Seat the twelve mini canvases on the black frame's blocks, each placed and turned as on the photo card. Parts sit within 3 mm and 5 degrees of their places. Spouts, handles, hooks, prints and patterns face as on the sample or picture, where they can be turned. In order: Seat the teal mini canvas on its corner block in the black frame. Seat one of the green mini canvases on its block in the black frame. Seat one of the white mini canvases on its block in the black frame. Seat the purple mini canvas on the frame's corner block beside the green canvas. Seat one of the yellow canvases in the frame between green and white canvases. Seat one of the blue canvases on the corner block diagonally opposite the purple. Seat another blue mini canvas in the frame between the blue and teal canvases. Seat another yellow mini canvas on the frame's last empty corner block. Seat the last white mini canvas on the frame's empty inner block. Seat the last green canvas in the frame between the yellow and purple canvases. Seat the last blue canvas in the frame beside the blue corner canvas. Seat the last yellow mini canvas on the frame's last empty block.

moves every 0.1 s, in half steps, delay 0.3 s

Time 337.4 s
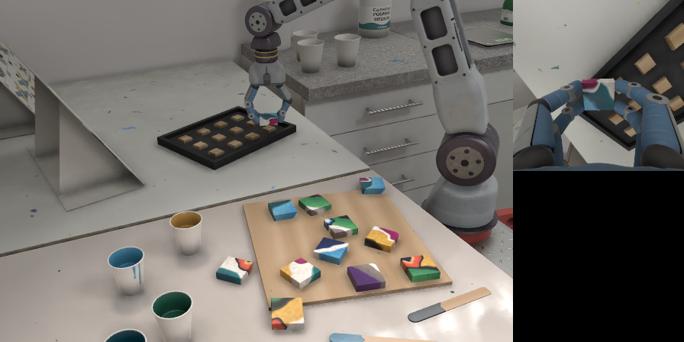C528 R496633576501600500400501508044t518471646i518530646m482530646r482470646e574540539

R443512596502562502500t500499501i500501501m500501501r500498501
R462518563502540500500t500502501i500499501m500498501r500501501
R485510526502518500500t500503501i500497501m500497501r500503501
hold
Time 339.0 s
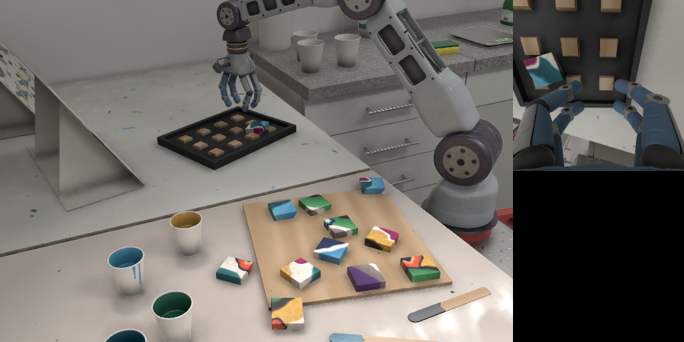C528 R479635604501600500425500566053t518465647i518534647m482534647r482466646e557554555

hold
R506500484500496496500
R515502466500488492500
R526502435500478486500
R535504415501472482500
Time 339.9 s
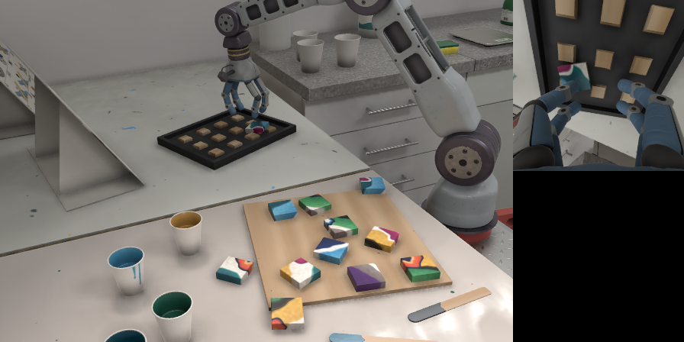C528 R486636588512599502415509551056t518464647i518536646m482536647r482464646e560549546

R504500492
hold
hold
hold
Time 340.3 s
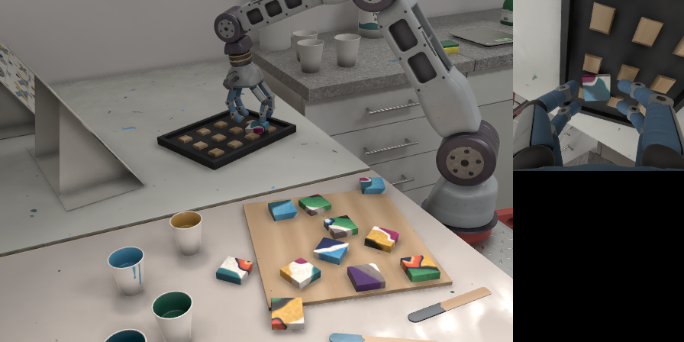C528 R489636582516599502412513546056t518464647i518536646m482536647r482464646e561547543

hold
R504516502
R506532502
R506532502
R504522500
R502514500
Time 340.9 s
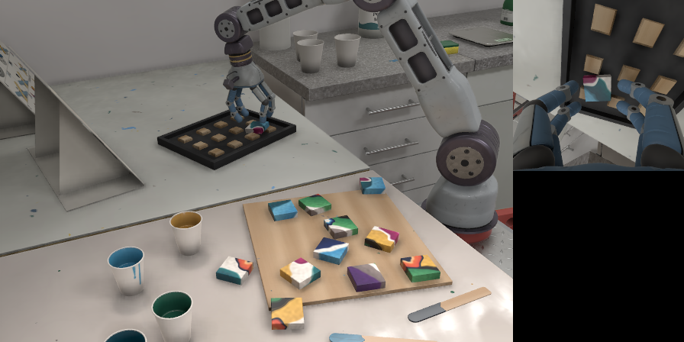C528 R489638582516599502412514546056t518464647i518536647m482536647r482464646e560548543

R502510500
R502508500
Ri500503501
hold
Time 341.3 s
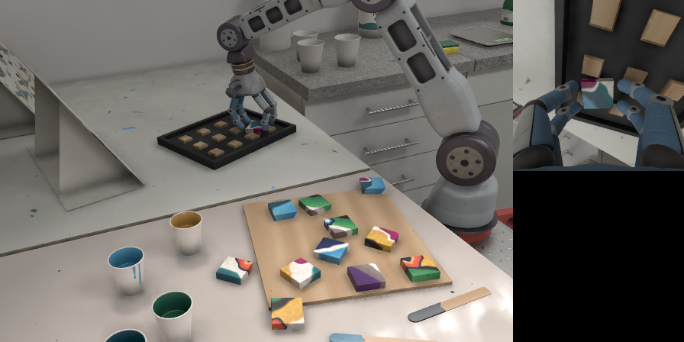C528 R490642582516599502412513546055t518464647i518535646m482536647r482464646e560548544

Ri500505501
hold
R502502498i500506501
R502502496i500507502
R502502496
Ri500506501
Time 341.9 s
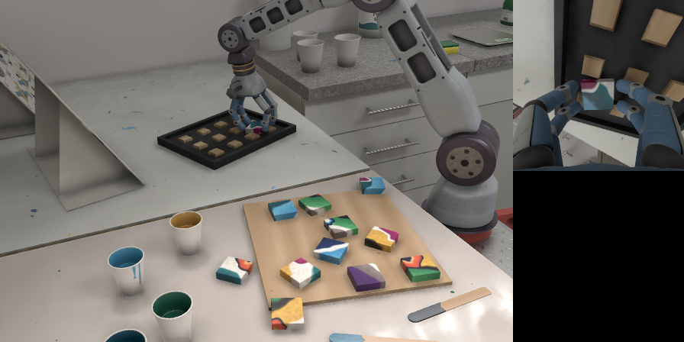C528 R490643582516599502412513546054t518464647i518534646m482536647r482464646e561548544

R500504498i500506501
Ri500506501
hold
Ri500507500
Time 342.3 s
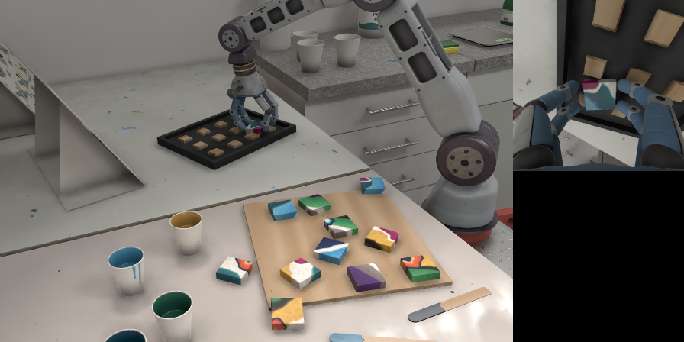C528 R491643582516599502412513546056t518464647i518536647m482536647r482464646e561547543

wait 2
Rt500504500i500498500m500496500r500503500
Rt500505500i500496500m500495500r500505500
R500502500t500505500i500495500m500495500
Rt500505500i500495500m500495500r500505500
Rt500505500i500495500m500495500r500505500
Rt500501500i500501500m500495500r500505500
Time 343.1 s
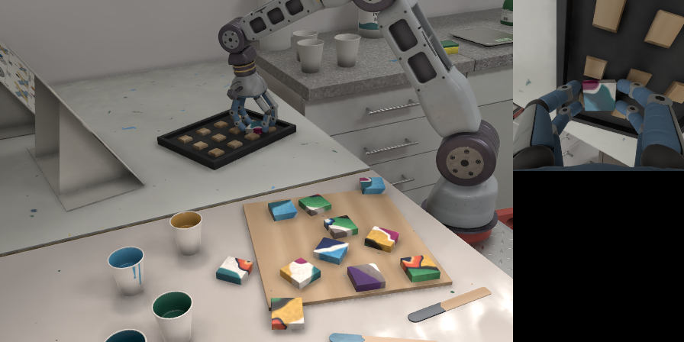C528 R490643581516599502412513546049t518468647i518533647m482533647r482467646e561548543

R500500500500502498500t500502499i500497499m500496499r500502499
Rt500505498i500491498m500491498r500506499
hold
Rt500505499i500492499m500492498
Ri500493499m500493499
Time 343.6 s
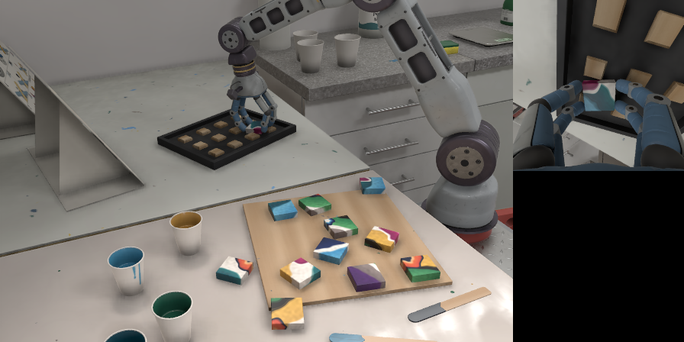C528 R490643581517599502413514547046t518470647i518532646m482532647r482470646e560548543

hold
Ri500494499m500494499
hold
R500492500
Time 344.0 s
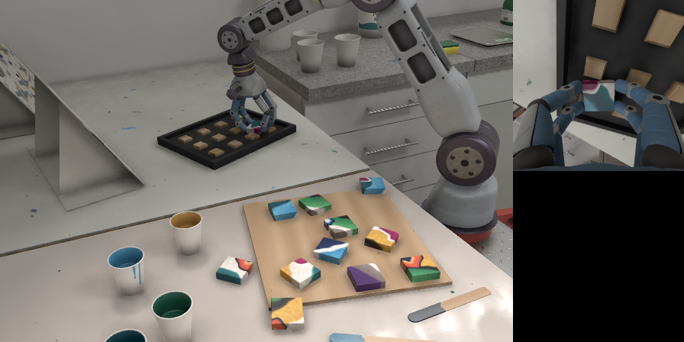C528 R491643581517599502413514547044t518471646i518530646m482530646r482471646e560548543

R500478500
R489470518500506504500
R470476551500516510500
R454486581502526516500
R445494594501532520500
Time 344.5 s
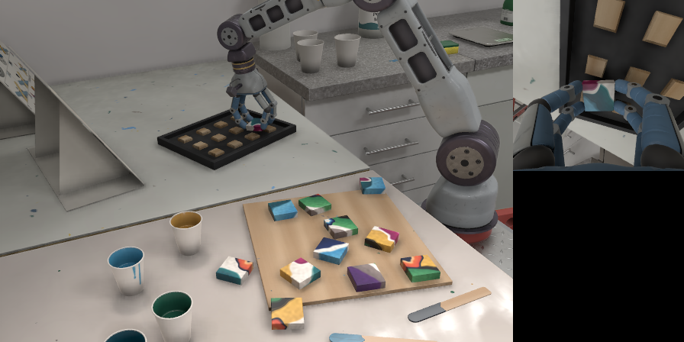C528 R490639582516599502413513548044t518471646i518530646m482530646r482471646e561547543

R449500586501532520500
R460504571500524514500
R473502545500516510500
R485502526
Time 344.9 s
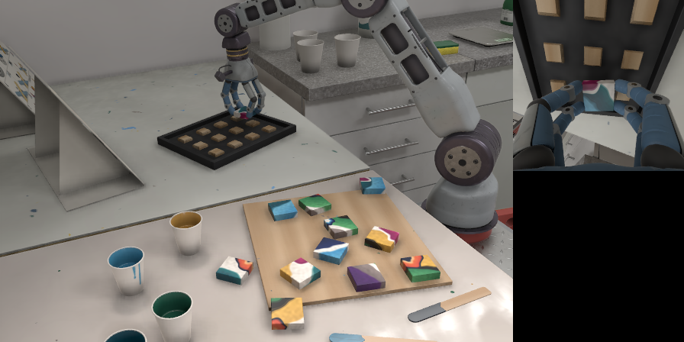C528 R479638600504600500424503565044t518471646i518530646m482530646r482471646e556554553

R494500508
R498502502
hold
R500500500
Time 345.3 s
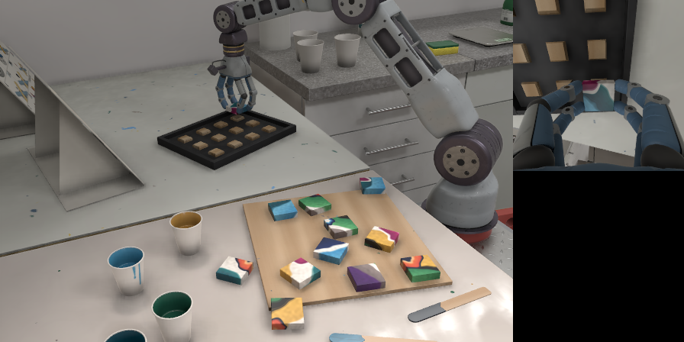C528 R475638606500600500429500570044t518471646i518530646m482530646r482471646e554557557

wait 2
R500510496
R500520494
R500522494
R500520498
R498516500
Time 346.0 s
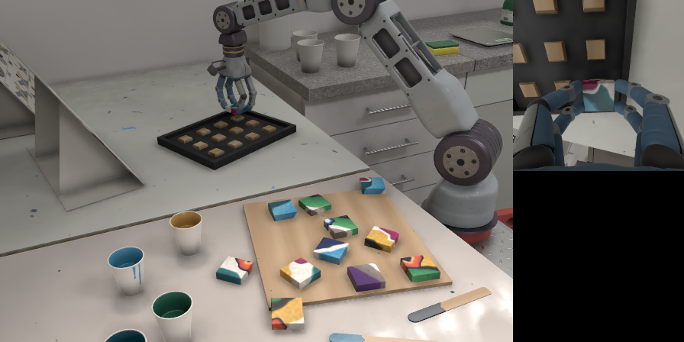C528 R475639606500600500429500570044t518471646i518530646m482530646r482471646e554557557

R500514500
R500512500
R500510500
R500508500
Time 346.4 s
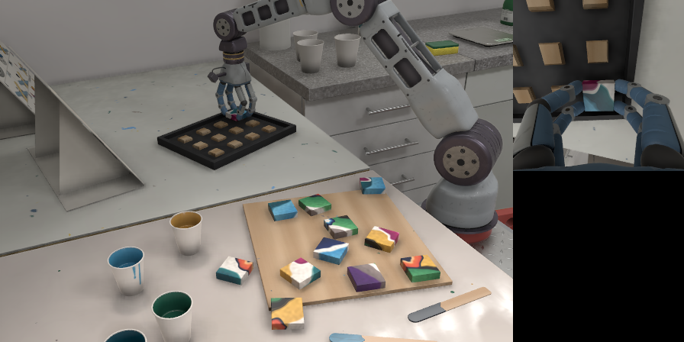C528 R475643606500600500429500570044t518471646i518530646m482530646r482471646e553558557

hold
hold
R500500500t500502500i500497500m500497500r500503500
Rt500499500i500499500m500499500r500500501
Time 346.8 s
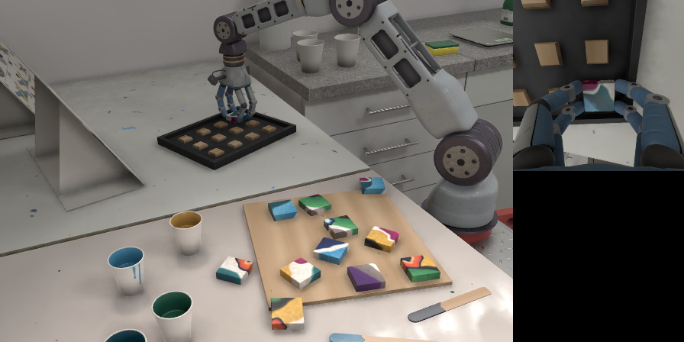C528 R475645606500600500429500570044t518471646i518531646m482531647r482471646e553558557

Ri500501500m500501500r500499500
hold
Rt500499500i500501500m500501500r500499500
R500500500i500501500m500501500r500499500
R500498500t500497500i500503500m500503500r500497500
R500492500
R500478500i500503500
R504462492i500501500m500501500
R515450462500504500500m500499500r500499500
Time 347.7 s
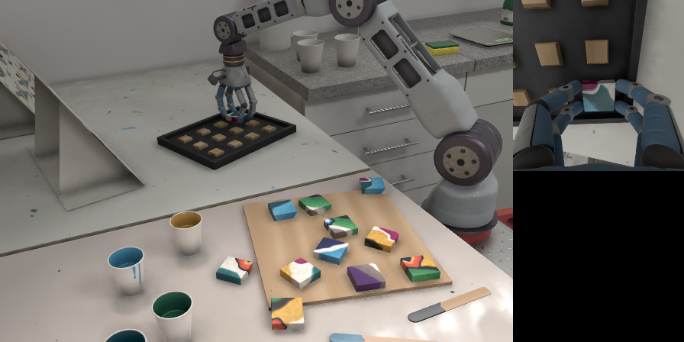C528 R475644606500600500429500570050t518467646i518533646m482534647r482468647e553558557

R528446427500508500500t500499500m500499500
R541462397500510500500
R548482383500510498500
R550496375500512498500
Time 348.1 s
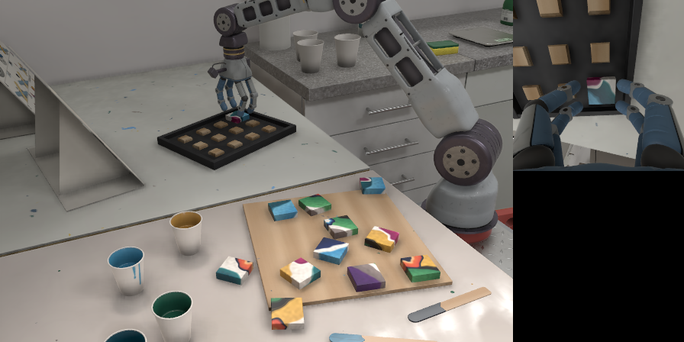C528 R477636601500600500430500572053t518466646i518535646m482535647r482466647e558552552

R550500375500512500500
R550500375498512500500
R548500375498512500500
R548500375498512500500
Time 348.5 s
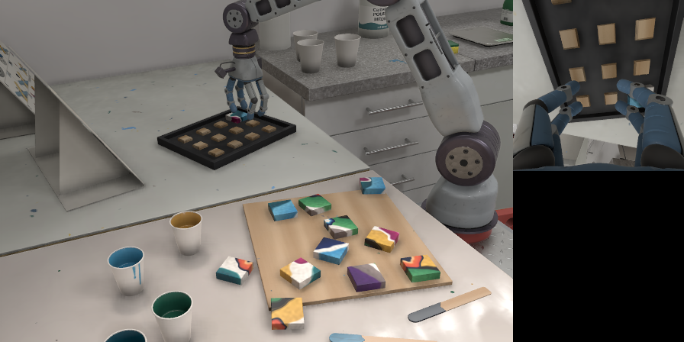C528 R487633576500600501436499577053t518466646i518535646m482534647r482466647e571541537

R550500375498512500500
R550500375498512498500
R550500375498512500500
R548500375498512500500
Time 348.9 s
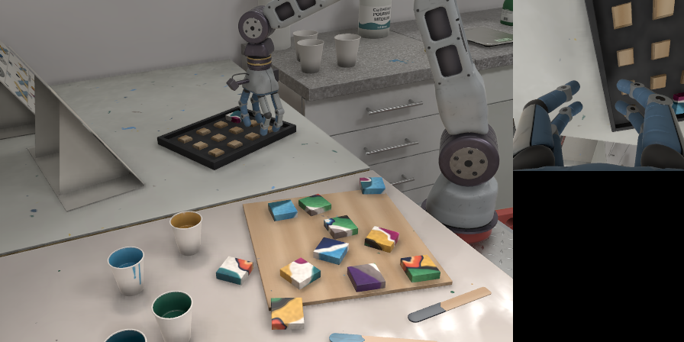C528 R497633550500600501443499582053t518466646i518535646m482534647r482466647e584535526

R550498375498512500500
R548500375498512498500
R550500375498512500500
R548500373498512500500
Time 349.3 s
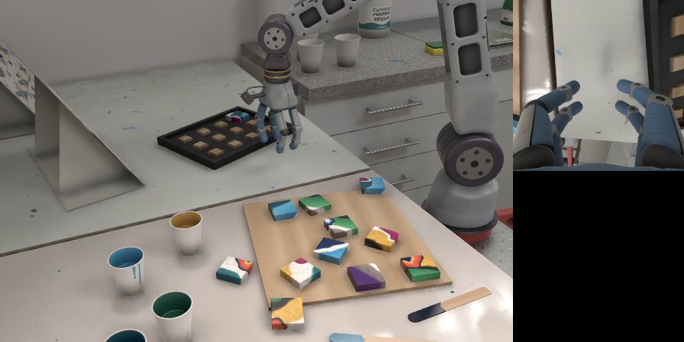C528 R508633525500600501450499587053t518466646i518535646m482534647r482466647e596532519

R550498373498512500500
R548500375498512498500
R548500375498512498500
R548504375498512500500
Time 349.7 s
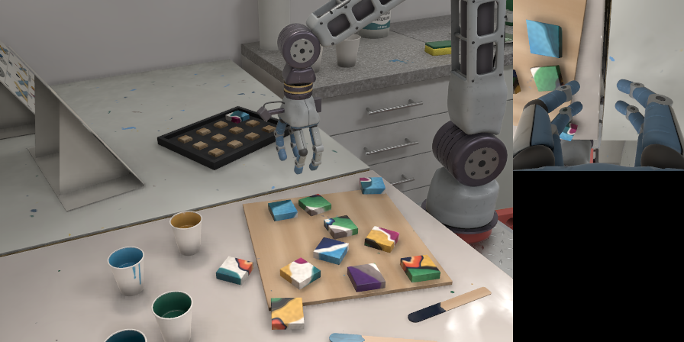C528 R518633499499600501458499591053t518466646i518535646m482534647r482466647e603531517

R546506379498510500500
R537516401498508500500
R526524427498506498500
R515522458
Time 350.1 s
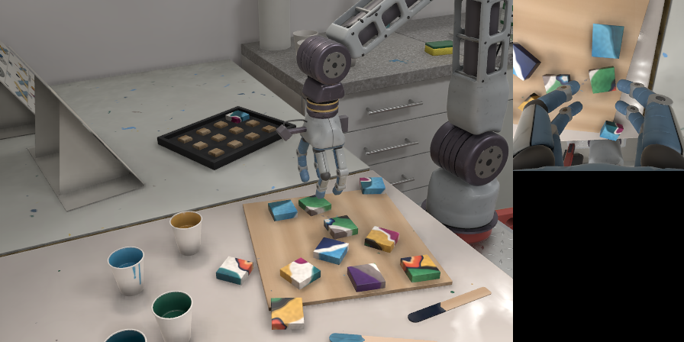C528 R529633473499600501466499594053t518466646i518535646m482534647r482466647e604531514

R505516482
R500508496
hold
hold
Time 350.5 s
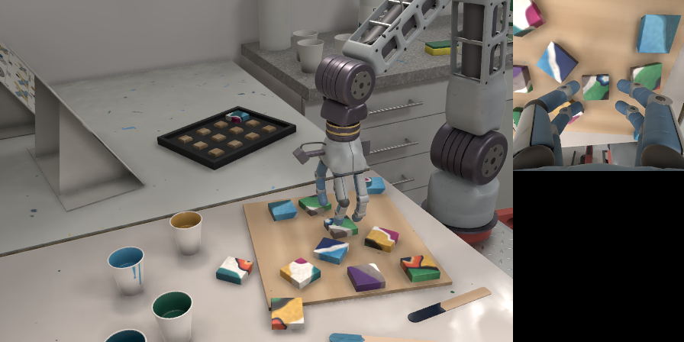C528 R534637460500600501470499595053t518466646i518535646m482534647r482466647e601532510

hold
hold
R502514502t500498500i500502500m500502500r500497500
R502526502
R502528502m500502500r500498500
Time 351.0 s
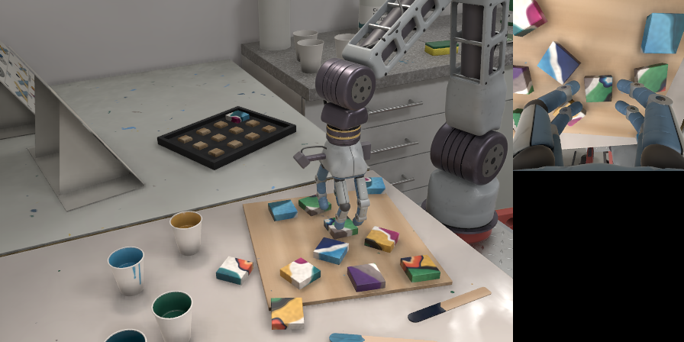C528 R534638460500600500470500595053t518466646i518535646m482534647r482466647e601532510

R500522500
R500514500
R500510500
hold
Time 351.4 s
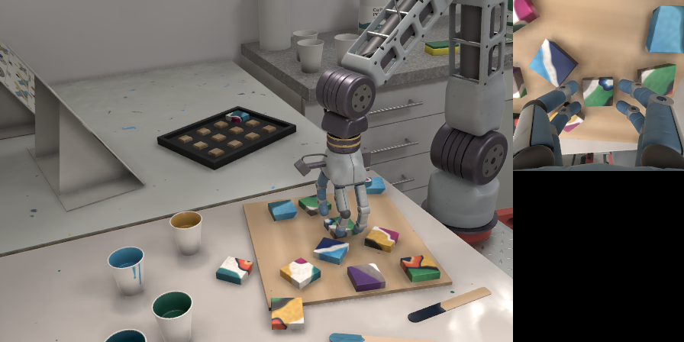C528 R534643460500600500470500595057t518464646i518537646m482536647r482464647e599532509

hold
hold
Rt500503500i500497500m500496500r500504500
Rt500505500i500495500m500495500r500505500
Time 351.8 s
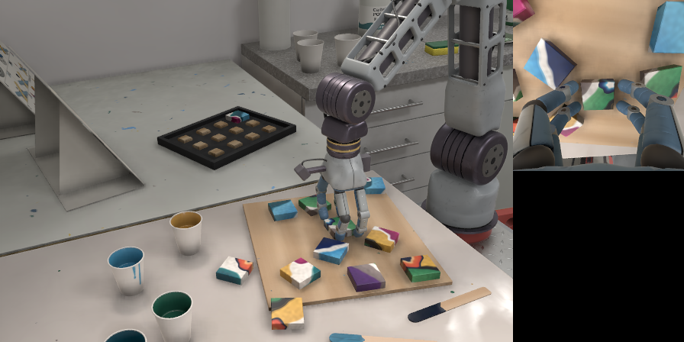C528 R534644460500600500470500595057t518464646i518537646m482536647r482464647e598532509

Rm500495500r500505500
Rt500505500i500495500m500495500r500505500
Rt500505500i500495500m500495500r500505500
Rt500500501i500499500m500499500r500501500
Rt500503499i500494499m500494499r500506499
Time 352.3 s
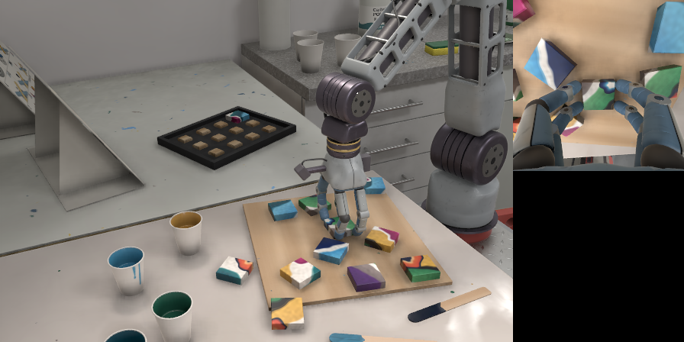C528 R534644460500600500470500595047t518469647i518532647m482531647r482469647e598532509

Rt500504498i500493498m500492498r500507498
R500490500
R500472500t500504499i500494499
R489454518500506500500m500494499
R468444551500514500500
R445452582500520500500
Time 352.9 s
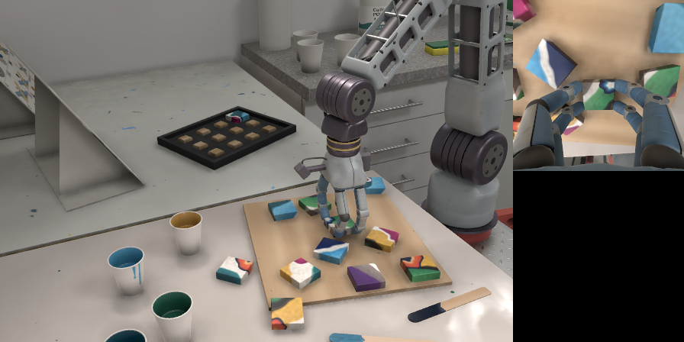C528 R534642460500600500470500595044t518470646i518530646m482530646r482470646e600532509

R433474602500524500500
R425492612500528500500
R422500618502530500500
R422502618502530500500
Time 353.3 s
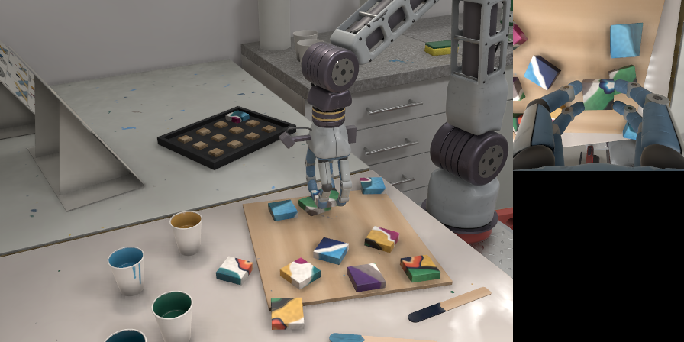C528 R524633475500600499482501598044t518470646i518530646m482530646r482470646e602532514

R424502618502530502500
R424500618502528502500
R422500618502528500500
R422502618502528500500
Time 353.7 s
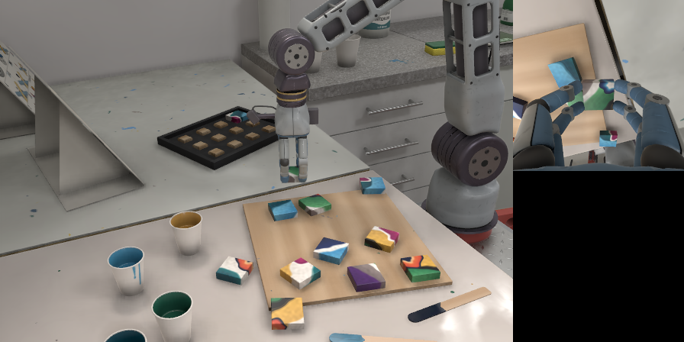C528 R508632499500600499504501600044t518470646i518530646m482530646r482470646e594533516

R422502616502530500500
R424502616502530500500
R422502616502530502500
R424502618502528502500
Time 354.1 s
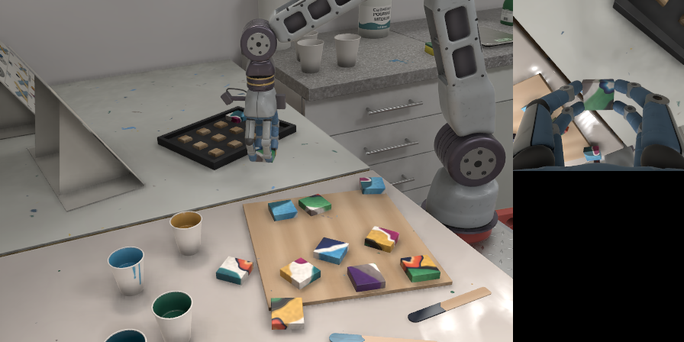C528 R493632523500600499524501597044t518470646i518530646m482530646r482470646e581536520

R424502616502528500500
R424502616502528500500
R424500616502530502500
R424502616502530502500
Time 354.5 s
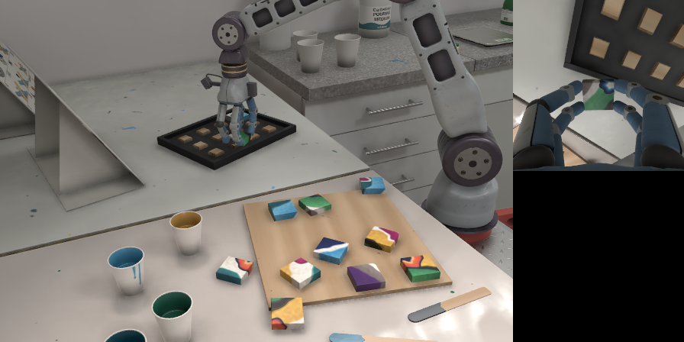C528 R477633547500600499544500590044t518470646i518530646m482530646r482470646e565543529

R424504614500528500500
R433514600500524500500
R448528578502520500500
R466530549502514502500
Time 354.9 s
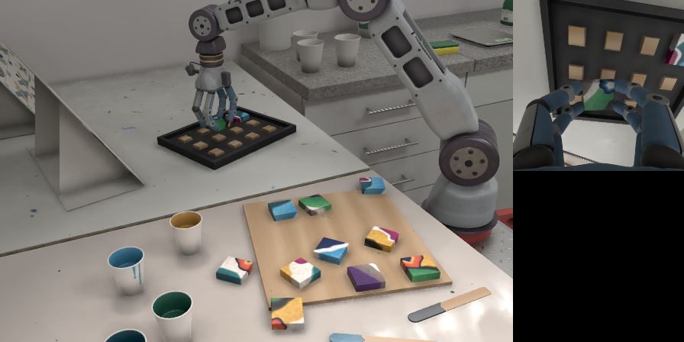C528 R461633571500600500562500579044t518470646i518530646m482530646r482470646e549555541

R483524523
R496512506
hold
R500500500
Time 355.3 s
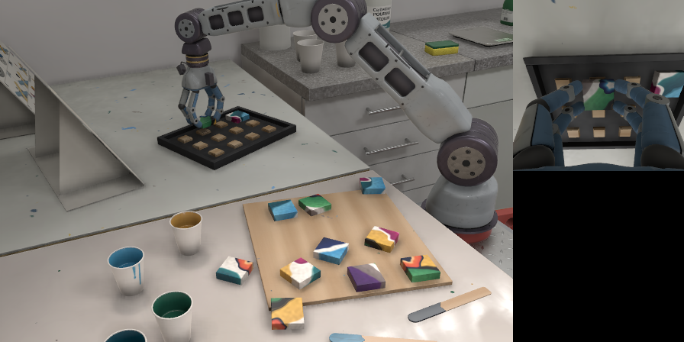C528 R453638583500600500570500572044t518470646i518530646m482530646r482470646e540565548

R500500500
hold
hold
hold
R498512498
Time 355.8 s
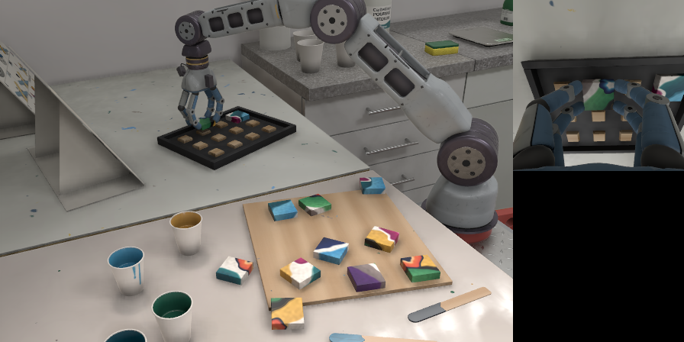C528 R453639583500600500569500572044t518470646i518530646m482530646r482470646e540565548

R498522496
R498524496
R500518500
R500516500
R500512500
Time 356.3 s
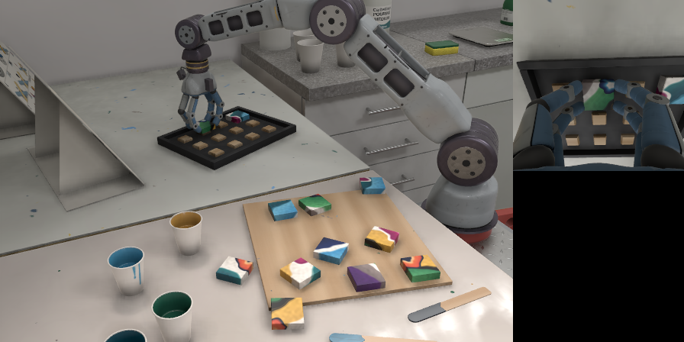C528 R453642583500600500569500572044t518470646i518530646m482530646r482470646e540565548

R500508500
R500504500
hold
hold
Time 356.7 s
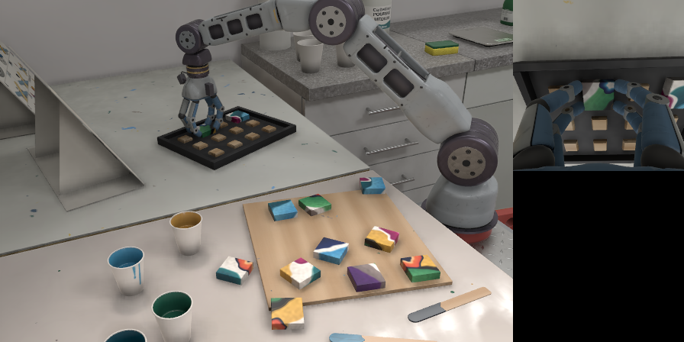C528 R453644583500600500569500572045t518469646i518531646m482530647r482469647e540565548

R500502500t500502500i500497500m500497500r500503500
R500500500t500499500i500499500m500499500r500500501
Ri500501500m500501500r500499500
Rt500499500
Ri500501500m500501500r500499500
R500500500t500499500i500501500m500501500r500499500
R500498500t500498500i500502500m500502500r500498500
R500492500
R500478498m500502500
R502462492i500501500r500499500
R511448458500498500500t500499500
R522446421500494500500
